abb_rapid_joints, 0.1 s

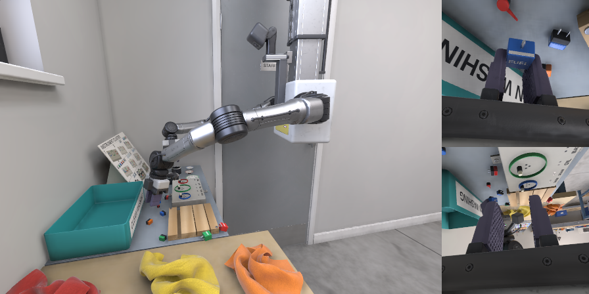R joints 74 8 -74 47 104 -78 -75, 647 8 1001, -19 56 -81, -95 -31 1, 33. L joints 86 29 -118 65 84 -53 -88, 681 272 904, 26 10 -96, -74 66 -13, 23. Torso joints 402. Base. Camera 412 1014 1292, -1 -98 -22, -100 1 -1
T_ROB_R: MoveAbsJ [73.6,8.4,-74.5,47.1,104.2,-78.2,-75.1], vmax, fine, tool0;
T_ROB_R: g_MoveTo 32.9;
T_ROB_L: MoveAbsJ [85.8,29.1,-117.8,64.9,83.6,-53.2,-87.6], vmax, fine, tool0;
T_ROB_L: g_MoveTo 22.7;
Set_torso [402.3];
Set_base [0.0,0.0,0.0];

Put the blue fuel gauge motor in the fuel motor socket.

T_ROB_R: MoveAbsJ [72.6,6.8,-70.0,41.3,109.3,-80.5,-82.4], vmax, fine, tool0;
T_ROB_L: MoveAbsJ [85.1,30.6,-112.5,70.3,90.2,-48.8,-72.1], vmax, fine, tool0;
T_ROB_L: g_MoveTo 0.0;
Set_base [0.0,0.1,0.0];
